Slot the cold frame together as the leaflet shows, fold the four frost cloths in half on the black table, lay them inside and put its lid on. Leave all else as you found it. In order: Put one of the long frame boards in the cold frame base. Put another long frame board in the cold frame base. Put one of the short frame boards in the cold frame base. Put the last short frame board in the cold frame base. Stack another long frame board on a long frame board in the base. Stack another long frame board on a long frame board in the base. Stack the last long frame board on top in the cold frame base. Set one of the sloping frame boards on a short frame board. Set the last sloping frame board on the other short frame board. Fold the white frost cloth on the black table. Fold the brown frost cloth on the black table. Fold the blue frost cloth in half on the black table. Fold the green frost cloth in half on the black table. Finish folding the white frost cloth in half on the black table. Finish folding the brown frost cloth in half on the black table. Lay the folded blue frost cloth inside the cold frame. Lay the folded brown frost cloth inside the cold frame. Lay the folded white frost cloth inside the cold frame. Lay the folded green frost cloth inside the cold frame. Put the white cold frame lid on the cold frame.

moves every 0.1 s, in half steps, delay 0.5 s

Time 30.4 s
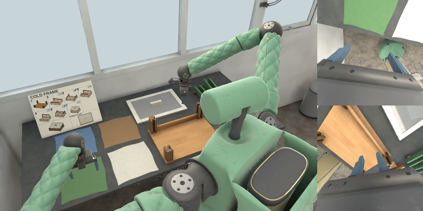C540 R533753563500600500510500600035e646639558 L402756429500600500593500538110e393699303

L501496494 B500500499
L502496489500498500500 B500500497
L500498483 B500500494
L499498478500496500500 B500500491
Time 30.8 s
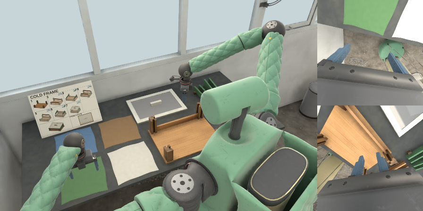C540 R534751563500600500513500599035e647639558 L402756429500600500593500538110e393699303

L497496472500494500500 B500500489
L495496466500494500500 B500500487
L495496462500494500500 B500500484
L494498455500492500500 B500500482
L494496450500492500500 B500500480
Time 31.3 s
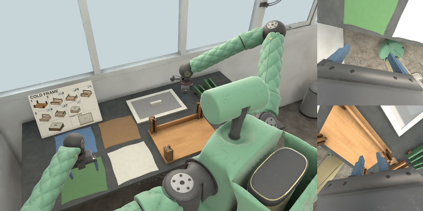C540 R536751563500600500514500599035e650639556 L402756429500600500593500537110e393699303

L492496449500492500500 B500500479
L493496446498492501500 B500500478
L492498441498490501500 B500500477
L491496443500490500500 B500500476
